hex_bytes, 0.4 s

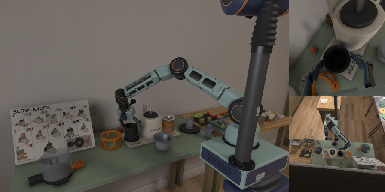R -80 566 1170, 17 88 44, 94 0 -35, 104. Base. Camera 1401, 0 29 96, 100 -1 0

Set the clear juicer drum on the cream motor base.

6B47314309AD8445873F4800800800
